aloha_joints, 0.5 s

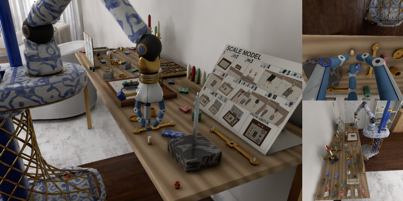R joints 58 47 2 89 -2 43 -116, 346 -434 838, 0 0 -100, 49 87 0, 23, tips 0 -19 147, 17 9 147, -17 10 147. Torso joints 539. Base. Camera 78 -1082 1231, 36 84 -40, 92 -39 0
[1.015, 0.828, 0.040, 1.560, -0.041, 0.758, -2.018, 0.16, 0.000, -0.019, 0.147, 0.017, 0.009, 0.147, -0.017, 0.010, 0.147, 0.539, 0.000, 0.000, 0.000]

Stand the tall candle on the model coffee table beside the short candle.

[1.012, 0.861, 0.037, 1.554, -0.046, 0.727, -2.012, 0.16, 0.000, -0.019, 0.147, 0.017, 0.009, 0.147, -0.017, 0.010, 0.147, 0.539, 0.000, 0.000, 0.000]
